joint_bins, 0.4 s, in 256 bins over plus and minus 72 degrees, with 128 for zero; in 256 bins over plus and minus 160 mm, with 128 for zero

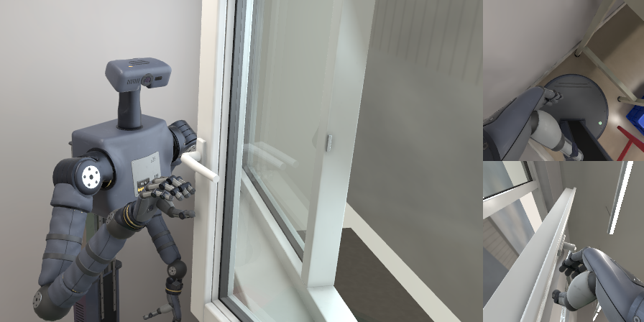R joints 16 33 11 134 -14 -28 52, 528 -339 1484, 100 -2 4, -4 -13 99, 36, tips 15 21 124, 21 73 126, 4 72 125, -12 73 122, -28 75 109. L joints -38 6 -11 86 25 -41 31, 87 99 690, -42 -62 -66, -68 -26 68, 96, tips 15 12 123, 21 -106 124, 4 -106 125, -13 -107 122, -28 -105 102. Torso joints 881. Camera 1135 -1166 1964, -47 81 -35, 85 53 6

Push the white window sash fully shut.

128 127 127 127 127 129 128 95 128 128 128 128 128 128 128 128 128 128 128 128 128 128 128 128 128 128 128 128 128 128 255 128 128 128 128 128 128 128 128 128 128 128 128 128 128 128 128
